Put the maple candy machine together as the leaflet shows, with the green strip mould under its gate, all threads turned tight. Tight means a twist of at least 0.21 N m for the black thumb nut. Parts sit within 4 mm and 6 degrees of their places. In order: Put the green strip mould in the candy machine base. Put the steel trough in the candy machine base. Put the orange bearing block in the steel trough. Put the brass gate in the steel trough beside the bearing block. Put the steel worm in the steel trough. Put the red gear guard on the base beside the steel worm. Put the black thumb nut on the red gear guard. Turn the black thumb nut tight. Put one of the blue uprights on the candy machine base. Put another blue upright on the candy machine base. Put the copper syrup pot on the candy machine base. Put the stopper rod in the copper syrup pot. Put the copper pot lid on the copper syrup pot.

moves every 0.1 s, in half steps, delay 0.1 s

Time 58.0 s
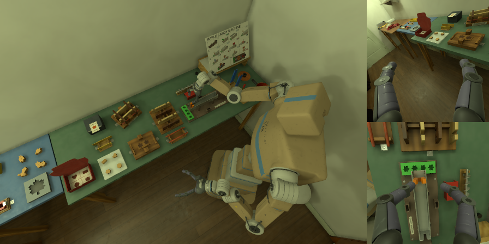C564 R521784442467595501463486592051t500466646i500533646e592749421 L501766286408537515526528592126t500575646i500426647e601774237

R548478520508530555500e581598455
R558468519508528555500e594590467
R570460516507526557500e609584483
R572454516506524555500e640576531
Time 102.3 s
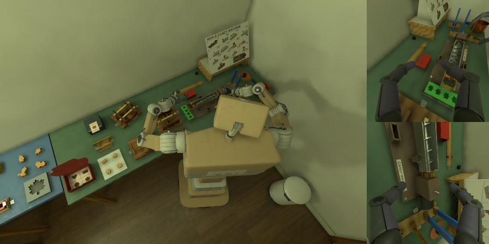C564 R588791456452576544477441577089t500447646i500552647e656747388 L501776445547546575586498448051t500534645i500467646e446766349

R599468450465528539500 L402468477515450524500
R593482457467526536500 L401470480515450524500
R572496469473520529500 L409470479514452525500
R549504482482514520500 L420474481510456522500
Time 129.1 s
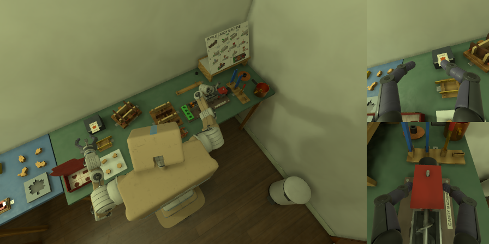C564 R582805472566564538550500413057t500462645i500536646e545757387 L350766354445537575584528547051t500534645i500467646e393778251

Rt500497500i500505500
R499494496
R496482495
R488466492
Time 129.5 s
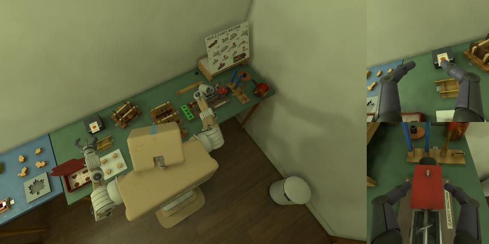C564 R582805472566564538550500413068t500457645i500542646e545757387 L350766354445537575584528547051t500534645i500467646e393778251

R482448485e511496502
R475436484500498500500e515490507
R470436488494488507500e522486509
R459444492489478515500e526486507
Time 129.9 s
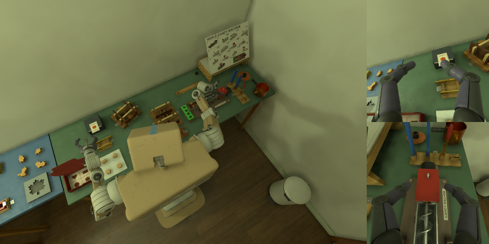C564 R578794470565565539552500414068t500457645i500542646e548757387 L350766353445537575584528547051t500534645i500467646e393778251

R433460497484470515500e510486509
R406478501485468510500e486490509
R395500499488470502500
R400518495495474498500
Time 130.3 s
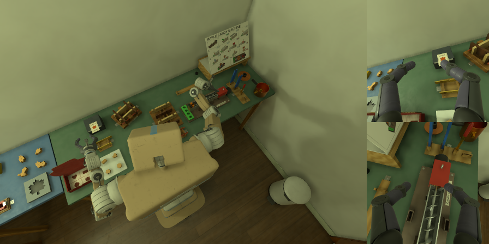C564 R562788470550574545568497427068t500457645i500542646e550754389 L350766353445537575584528547051t500534645i500467646e393778251

R428524491500482496500
R455522489503488497500
R480512493
hold
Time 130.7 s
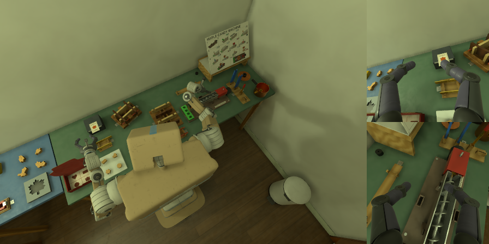C564 R548794469547573550577495436068t500457645i500542646e545758387 L350766353445537575584528547051t500534645i500467646e393778251

R500498496500498500500
hold
R501496497
hold
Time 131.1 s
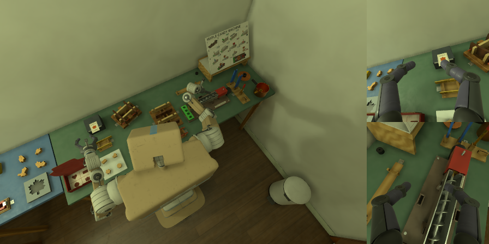C564 R548794469546573551577495437068t500457645i500542646e545758386 L350766353445537575584528547051t500534645i500467646e393778251

hold
B499496503
B498488509
B496478517
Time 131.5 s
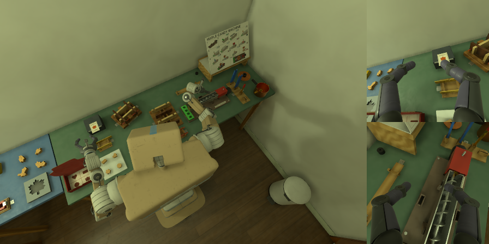C564 R547794470546573551578495437068t500457645i500542646e545758387 L350766353445537575583528548051t500534645i500467646e394778251

B495469524
B493461529
B492454534
B492448538
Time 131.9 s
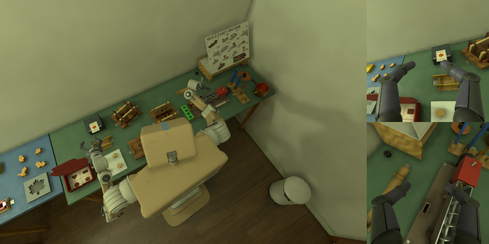C564 R548794479542573554582495443068t500457645i500542646e550758395 L359766348440537571580528553051t500534645i500467646e408778250

B491442543
B490440546
B490438547
B490435548
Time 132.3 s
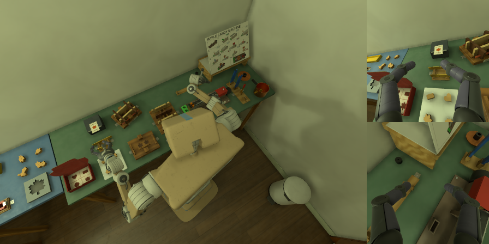C564 R546794495535573559588495454068t500457645i500542646e559758411 L376766341431537563572528563051t500534645i500467646e435778250

B491436547
B491439546
B491443543
B491448539
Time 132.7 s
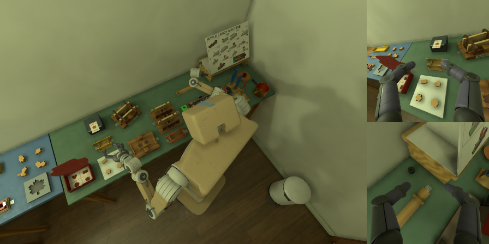C564 R542794513527573563594495466068t500457645i500542646e566758431 L395766337423537552563528572051t500534645i500467646e466778254

B493454534
B494460530
B495470523
B496478517
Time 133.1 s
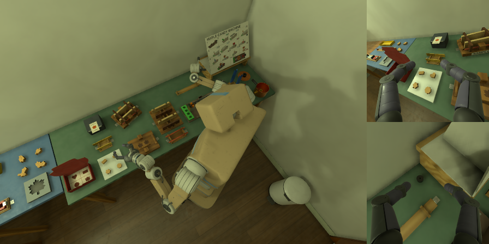C564 R538794525520573565597495475068t500457645i500542646e570758446 L408766335419537545556528578051t500534645i500467646e489778260

B497487510
hold
hold
hold
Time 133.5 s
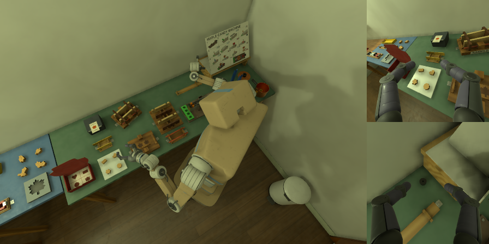C564 R537794527519573566597495478068t500457645i500542646e571758451 L412766335417537543554528580051t500534645i500467646e496778262

hold
hold
hold
hold
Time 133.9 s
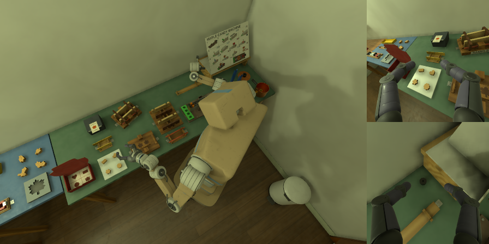C564 R537794527519573566597495478068t500457645i500542646e571758451 L411766334417537543554528580051t500534645i500467646e496778262

hold
R502516493504494500500t500510500i500495500
R500538489508490504500
R502562482512484504500t500505500i500495500
R501572480517482504500t500503500i500495500
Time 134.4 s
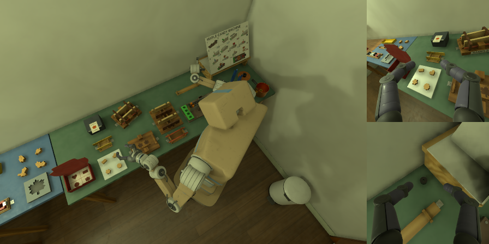C564 R536798526516571568598496481058t500464645i500539646e573762448 L411766334418537543554528580051t500534645i500467646e496778262

R501566480514484503500i500495500
R499546485511488502500i500495500
R499524492507492502500t500506500i500491499
Rt500500501i500499500
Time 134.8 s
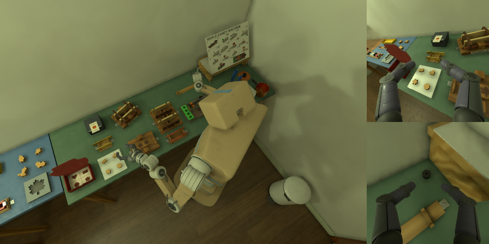C564 R536811523507565576600499492050t500467645i500534646e578772437 L411766334417537543554528580051t500534645i500467646e496778262

Rt500507499i500490498
Rt500498501i500502501
Rt500498500
Ri500505501
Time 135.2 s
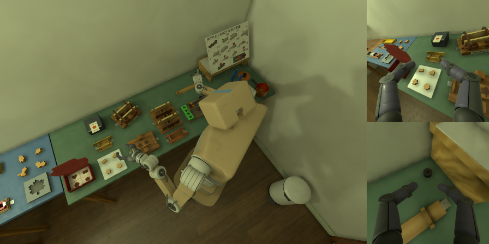C564 R536812523505564577600500493039t500471646i500527645e579773436 L411766334417537543554528580051t500534645i500467646e496778262

hold
R502498499
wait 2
R502496499
hold
R503502507
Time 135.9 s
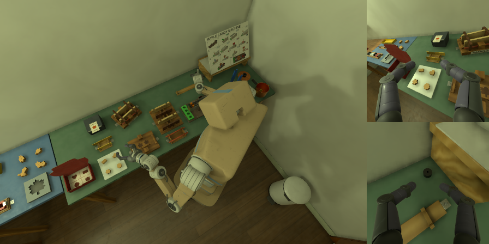C564 R536813523505564577600500493047t500468646i500532647e579773436 L411766334418537543554528580051t500534645i500467646e496778262

R504514522
R503526535
R504534544
R502536546
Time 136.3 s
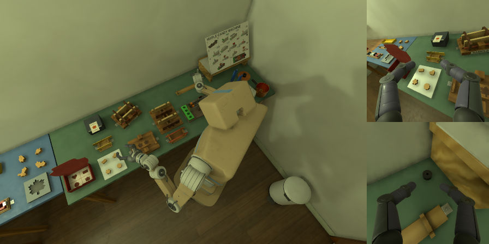C564 R536816527506564577600500493048t500468646i500532647e577772436 L411766334418537543554528580051t500534645i500467646e496778262

R503536548
R502532540
R504524528
R503514518
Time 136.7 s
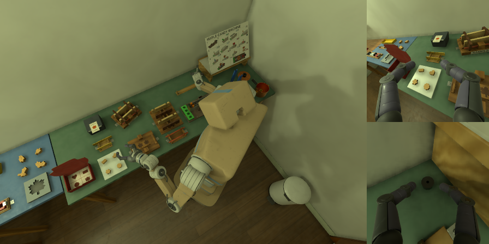C564 R537824537506564576600500493048t500468646i500532647e570767441 L411766334418537543554528580051t500534645i500467646e496778262

hold
hold
hold
Rt500505500i500495500
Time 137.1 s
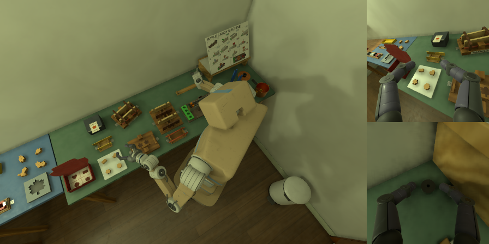C564 R537826540505564577600500493047t500468646i500532646e568764443 L411766334417537543554528580051t500534645i500467646e496778262

hold
hold
Rt500505500i500495500
Rt500505500i500495500
